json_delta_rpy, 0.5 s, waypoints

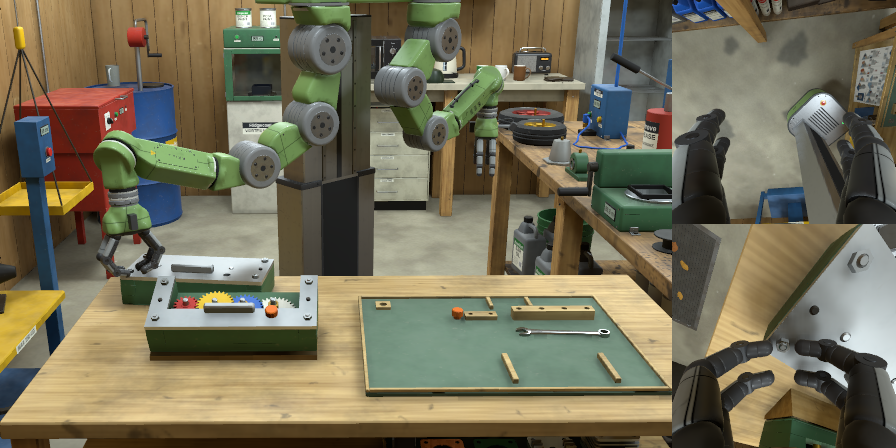R 31 -677 929, 12 -2 -99, 17 99 0, 21, tips 19 -18 130, 18 19 130, -18 18 130, -18 -19 130. L 69 467 979, 0 0 -100, 66 -76 0, 126, tips 18 74 147, 18 -74 147, -18 -74 147, -18 74 147. Base. Camera 1360 -1325 1498, -70 64 -31, 68 74 0

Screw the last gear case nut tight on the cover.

{"right": {"position": {"x": -6.9, "y": 17.6, "z": -0.5}, "rotation": {"roll": 0.2, "pitch": -0.3, "yaw": 62.1}, "grip": 0.09, "thumb": {"thumb_x": 0.0, "thumb_y": 5.0, "thumb_z": 0.0}, "index": {"index_x": 0.0, "index_y": -5.0, "index_z": 0.0}, "middle": {"middle_x": 0.0, "middle_y": -5.0, "middle_z": 0.0}, "ring": {"ring_x": 0.0, "ring_y": 5.0, "ring_z": 0.0}}, "base": {"forward": 0.0, "left": -0.1, "turn_left": 0.0}}
